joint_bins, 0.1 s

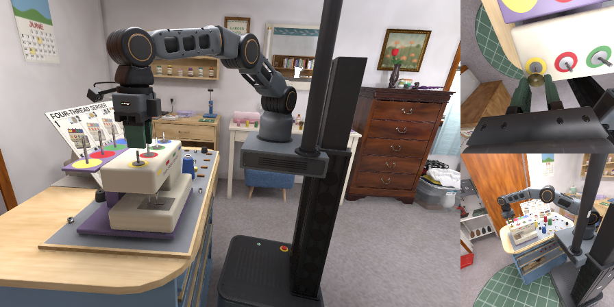R joints -61 54 46 0 79 51, 361 533 260, 0 0 -100, 17 -98 0, 26. Torso joints 579. Base. Camera 71 963 406, 18 -93 -33, -98 -20 5

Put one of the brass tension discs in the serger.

128 128 130 128 126 128 40 128 128 128 128
